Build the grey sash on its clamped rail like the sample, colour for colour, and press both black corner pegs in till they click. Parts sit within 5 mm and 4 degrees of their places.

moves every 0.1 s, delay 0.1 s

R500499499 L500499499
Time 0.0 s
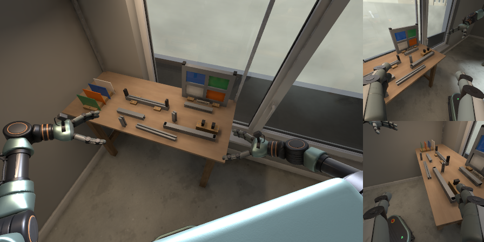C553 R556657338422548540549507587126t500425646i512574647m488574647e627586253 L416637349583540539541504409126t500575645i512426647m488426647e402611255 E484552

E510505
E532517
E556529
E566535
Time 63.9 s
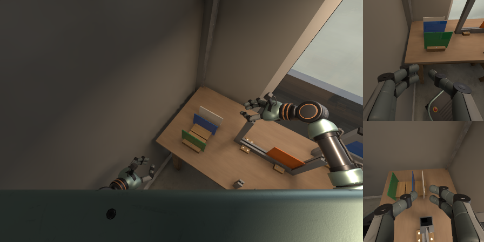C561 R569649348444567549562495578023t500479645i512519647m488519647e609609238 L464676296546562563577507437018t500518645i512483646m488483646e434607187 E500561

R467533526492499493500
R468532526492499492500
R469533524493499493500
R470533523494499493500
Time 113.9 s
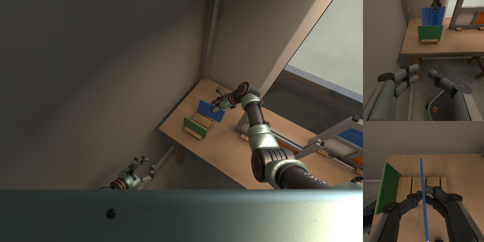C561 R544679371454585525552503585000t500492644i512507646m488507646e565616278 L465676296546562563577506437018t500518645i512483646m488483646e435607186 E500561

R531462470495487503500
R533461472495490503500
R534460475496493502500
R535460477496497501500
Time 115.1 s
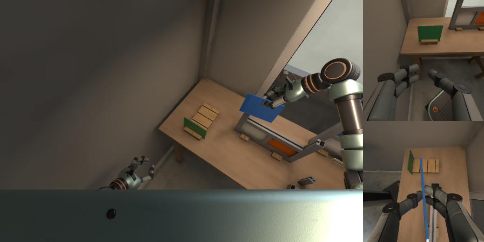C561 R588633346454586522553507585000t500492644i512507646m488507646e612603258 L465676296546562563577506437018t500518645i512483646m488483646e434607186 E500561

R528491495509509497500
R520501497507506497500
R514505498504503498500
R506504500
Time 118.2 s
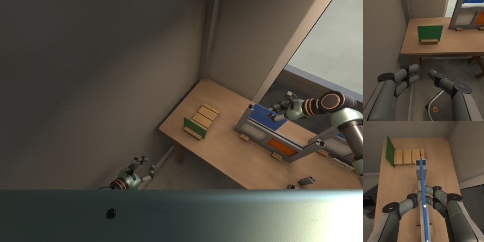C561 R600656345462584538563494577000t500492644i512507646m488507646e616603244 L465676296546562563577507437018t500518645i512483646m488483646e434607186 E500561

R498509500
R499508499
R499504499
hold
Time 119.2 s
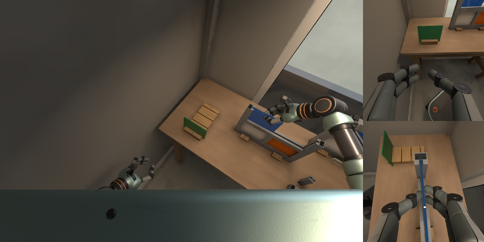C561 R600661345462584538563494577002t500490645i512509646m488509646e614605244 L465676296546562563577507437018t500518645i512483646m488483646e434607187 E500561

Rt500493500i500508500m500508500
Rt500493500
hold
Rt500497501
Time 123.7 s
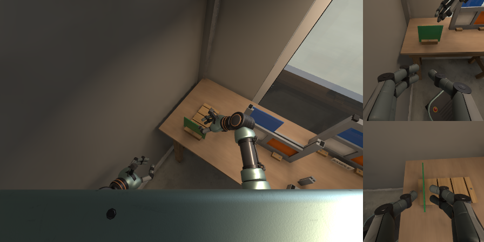C561 R528680346449577539560500580024t500479646i512520646m488520647e557627245 L465676296546562563577506437018t500518645i512483646m488483646e435607187 E500561

R497510502
R494520505t500505500i500496500m500496500
R491526507501500500500i500495500m500495500
R491525507
R492521505t500506498i500496499m500496499
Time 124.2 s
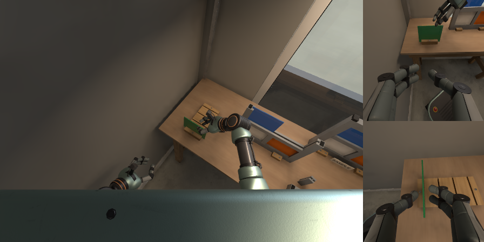C561 R525688349449576539560499580016t500483646i512517647m488517647e555627249 L465676296546562563577506437018t500518645i512483646m488483646e435607187 E500561

R494516503500500500500t500501500i500499500m500498500
R497507502i500499500m500499500
hold
R500499499
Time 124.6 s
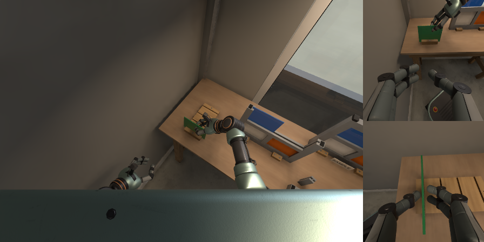C561 R523694350449576539560499580012t500485646i512514646m488514646e554626251 L465676296546562563577506437018t500518645i512483646m488483646e435607186 E500561

hold
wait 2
Rt500505500i500496500m500496500
hold
Rt500505500i500495500m500495500
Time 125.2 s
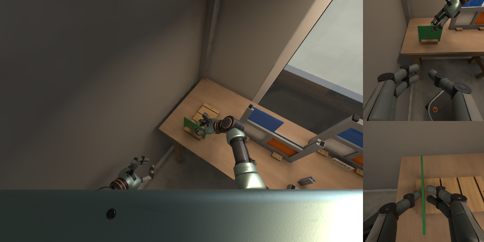C561 R523694350449576539560499580009t500487646i512513646m488513646e554627251 L465676296546562563577506437018t500518645i512483646m488483646e435607186 E500561

Rt500505500i500495500m500495500
Rt500505500i500495500m500495500
Rt500501500i500498500m500495500
Rt500509495i500493497m500493497
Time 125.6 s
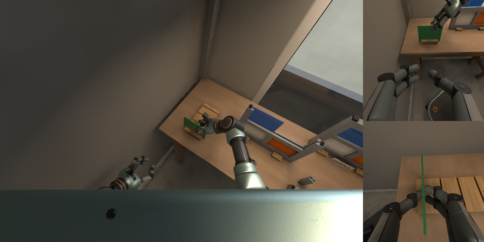C561 R523694350449576539560499580001t500491647i512509647m488509647e554627251 L465676296546562563577506437018t500518645i512483646m488483646e435607187 E500561

Rt500519489i500486493m500487493
Rt500526483i500481489m500481489
Rt500525485i500481490
hold
hold
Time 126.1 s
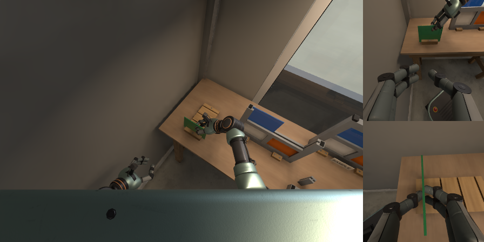C561 R523694350449576539560499580000t500493645i512508646m488507646e554626251 L465676296546562563577506437018t500518645i512483646m488483646e435607186 E500561

R500489499
R501478500
R504468504
R509462509
R514457516500497500500
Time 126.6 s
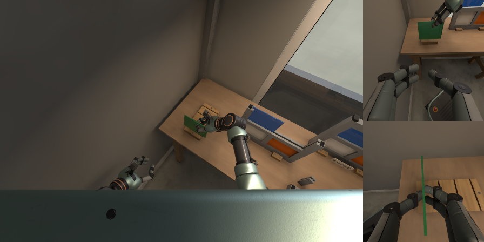C561 R524685351449576539560499580000t500493645i512508646m488507646e555627250 L465676296546562563577506437018t500518645i512483646m488483646e435607187 E500561

R518453520500494500500
R519450523501492500500
R518450521501490500500
R517447520501489500500
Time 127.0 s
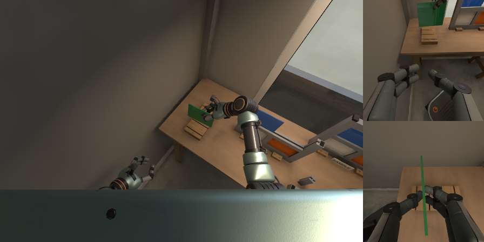C561 R530669358447577536554499584000t500493645i512508646m488507646e560625257 L465676296546562563577506437018t500518645i512483646m488483646e435607186 E500561

R517447518501489500500
R516447517501489499500
R515448517501489499500
R514447516501490500500
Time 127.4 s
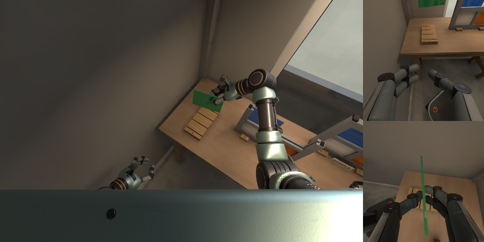C561 R538645367442577527539497592000t500493645i512508646m488507646e570617275 L465676296546562563577506437018t500518645i512483646m488483646e435607186 E500561

R513450515501491500500
R511455513501493500500
R510462510500494500500
R507472507500497500500
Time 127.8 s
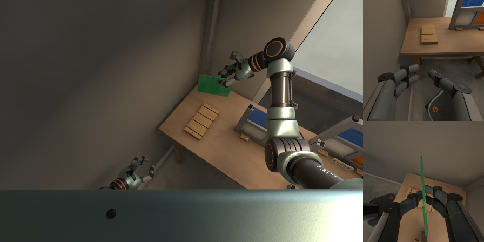C561 R543626373439577521528496596000t500493645i512508646m488507646e575608287 L465676296546562563577506437018t500518645i512483646m488483646e435607186 E500561

R505481505
R502491502
hold
R500499499
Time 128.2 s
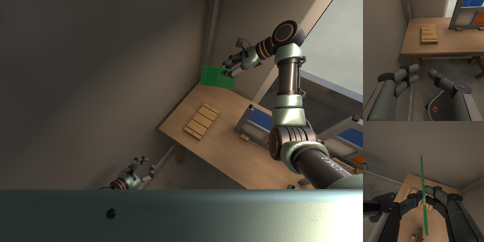C561 R545620375439577520526496596000t500493645i512508646m488507646e576606290 L465676296546562563577506437018t500518645i512483646m488483646e435607186 E500561

hold
B500499499
B498495491
B494487477
B489477460
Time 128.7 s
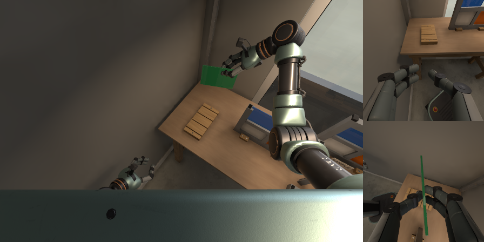C561 R546620375439577520526496596000t500493645i512508646m488507646e577606290 L465676296546562563577506437018t500518645i512483646m488483646e435607186 E500561

B484469445
B480463435
B478459428
B478458426
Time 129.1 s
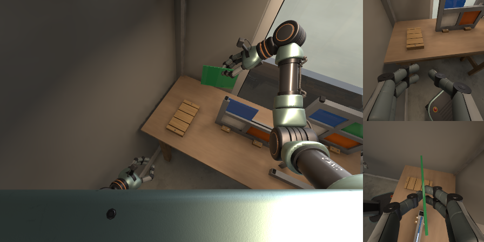C561 R546620374439577520526496596000t500493645i512508646m488507646e577606289 L465676295546562563577506437018t500518645i512483646m488483646e436607185 E500561

B480462431
B482466438
B485472449
B490480463
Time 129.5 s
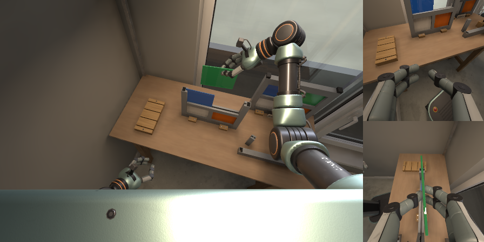C561 R545620375439576520526496596000t500493645i512508646m488507646e577606288 L464676296546562563577507437018t500518645i512483646m488483646e434607187 E500561

B495490481
hold
hold
hold
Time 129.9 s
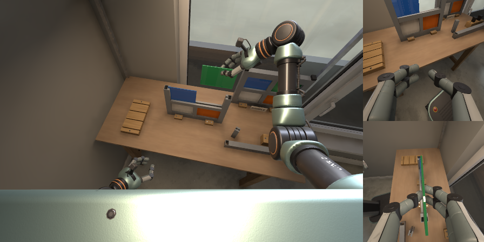C561 R544620375438576520526496596000t500493645i512508646m488507646e574606291 L464676296546562563577507437018t500518645i512483646m488483646e432607187 E500561

Rt500523487i500481490m500481490
hold
hold
hold
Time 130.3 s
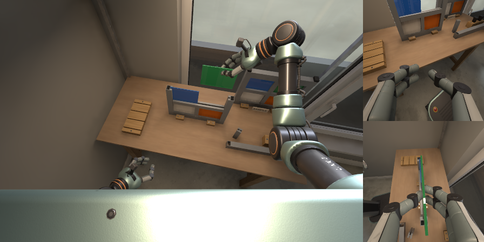C561 R546620375439577520526496596000t500493645i512508646m488507646e577606290 L465676296546562563577506437018t500518645i512483646m488483646e435607186 E500561

hold
hold
hold
R500508498
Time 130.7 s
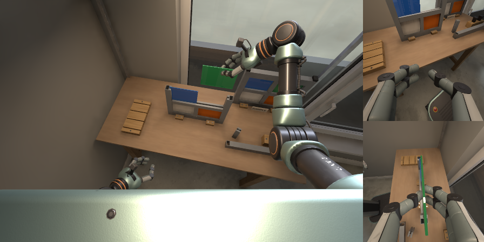C561 R545620375439577520526496596000t500493645i512508646m488507646e576606290 L465676296546562563577506437018t500518645i512483646m488483646e435607186 E500561

R501518497501499501500
R501525497
R501524499
R500522499500500501500
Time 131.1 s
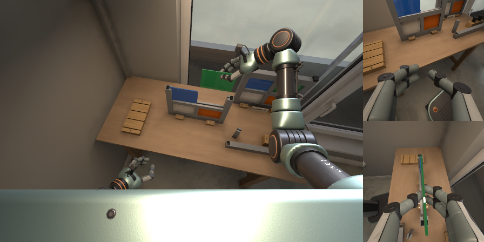C561 R545626375438576520525495597000t500493645i512508646m488507646e576608288 L465676296546562563577506437018t500518645i512483646m488483646e435607186 E500561

R499516499
R499507499
R500502498
hold
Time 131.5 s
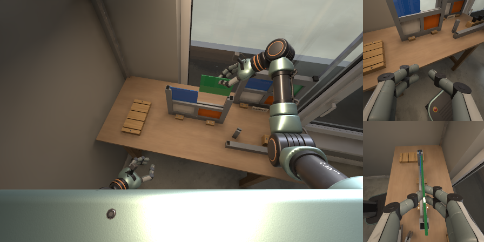C561 R545634375437575520525496597000t500493645i512508646m488507646e576609286 L465676296546562563577506437018t500518645i512483646m488483646e435607186 E500561

hold
hold
R500502498
R500506498
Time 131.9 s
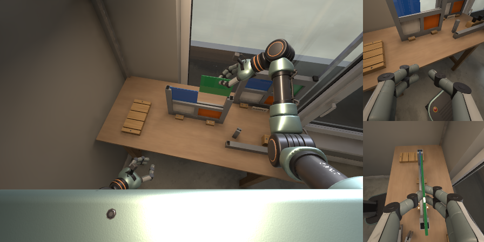C561 R546634375437575520525496597000t500493645i512508646m488507646e576609286 L465676296546562563577506437018t500518645i512483646m488483646e435607186 E500561

R500509498
R500507498
hold
hold
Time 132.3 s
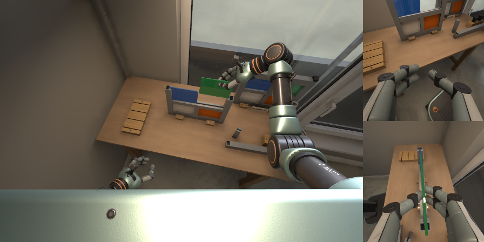C561 R546637374437575520525496597000t500493645i512508646m488507646e575610285 L465676296546562563577506437018t500518645i512483646m488483646e435607186 E500561

hold
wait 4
R500509498
R500521498
R500532498
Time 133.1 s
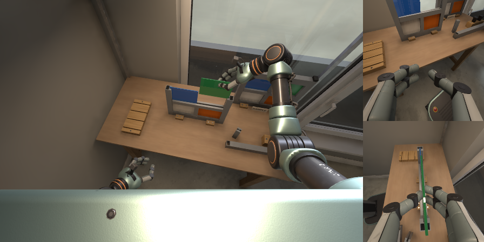C561 R546638374437575520525495597000t500493645i512508646m488507646e575610285 L465676296546562563577506437018t500518645i512483646m488483646e435607186 E500561

R500533499
R500532498
R500528498
R501520499
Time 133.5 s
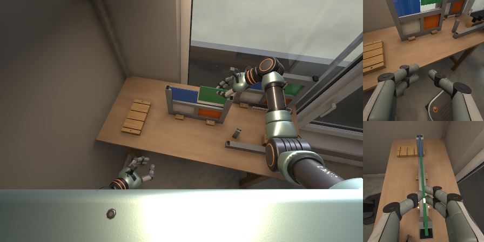C561 R546654374437575520525496597000t500493645i512508646m488507646e574612283 L465676296546562563577506437018t500518645i512483646m488483646e435607186 E500561

R502513499
R501509499
R501508498
R500504498
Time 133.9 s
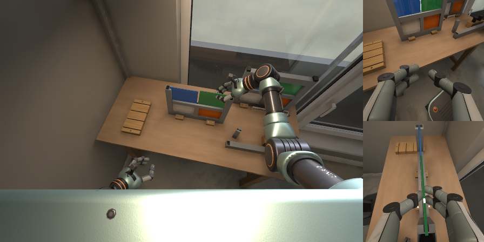C561 R546659374437575520525496597000t500493645i512508646m488507646e574612283 L465676296546562563577506437018t500518645i512483646m488483646e435607186 E500561

Rm500480489
R500499499
hold
hold
Rt500517491i500485493m500485492
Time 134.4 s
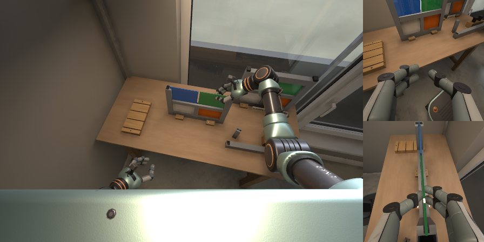C561 R546661374437575520525496597000t500492645i512508646m488508646e574612283 L465676296546562563577506437018t500518645i512483646m488483646e435607186 E500561

Rt500506498i500495498m500495498
Rt500499500i500501500m500501500
Rt500498500i500502500m500502500
Rt500497500i500503500m500503500
Rt500496500i500504500m500504500
Rt500492500i500507500m500507500
hold
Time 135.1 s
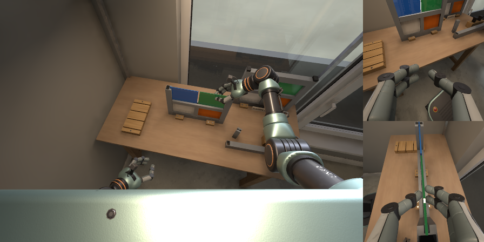C561 R546661374437575520525496597005t500489645i512511646m488511646e574612283 L465676296546562563577506437018t500518645i512483646m488483646e435607186 E500561

hold
hold
Rt500499500m500501500
hold
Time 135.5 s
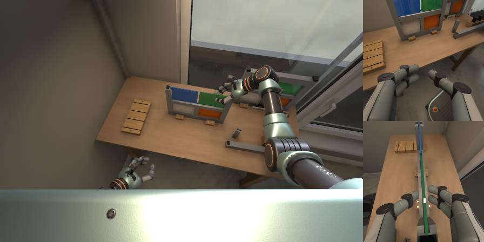C561 R546661374437575520525496597018t500482645i512517646m488517646e574612283 L465676296546562563577506437018t500518645i512483646m488483646e435607186 E500561

hold
R504488497
R510477495t500496500i500505500m500505500
R519467490500502500500t500487500i500513500m500513500
R527465484499504500500t500488500
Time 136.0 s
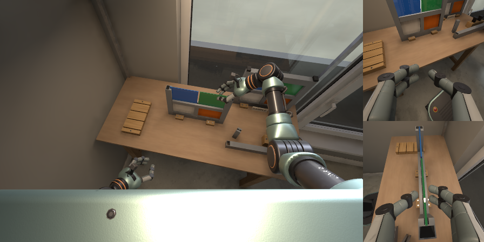C561 R549655373438576520526496597022t500480645i512519646m488519646e576612282 L465676296546562563577506437018t500518645i512483646m488483646e435607186 E500561

R535478474498507499500
R540495467498508499500
R539514464498509500500
R538526464498509500500
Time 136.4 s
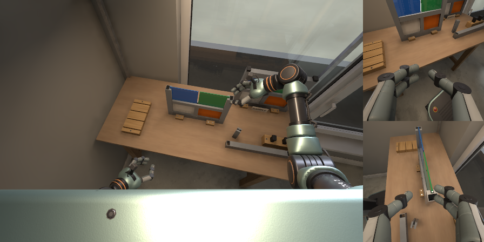C561 R563649362441577524535497594043t500469645i512530646m488530646e588614272 L465676296546562563577506437018t500518645i512483646m488483646e435607186 E500561

R533536467499508499500
R530541471499507499500
R526545473499507499500
R523545477499507499500
